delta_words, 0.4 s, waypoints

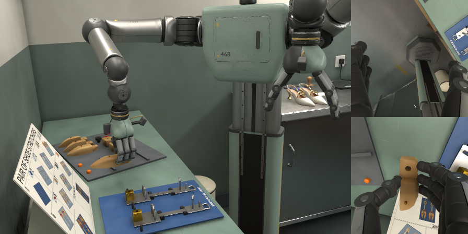R -209 463 1106, -8 99 10, 56 13 -82, 21, tips 0 -20 144, 23 20 146, 0 19 146, -23 20 146. L 288 222 781, 0 100 0, -89 0 45, 126, tips 0 76 145, 23 -74 147, 0 -74 147, -23 -74 147. Base. Camera 1429, -1 29 96, 100 4 0

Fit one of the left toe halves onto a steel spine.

R right 66 up 2 near 117 tipnear 1 cw 5 tipright 1 close 15t500520492i500487496m500487496r500486495 L right 1 tipaway 0 B500500500
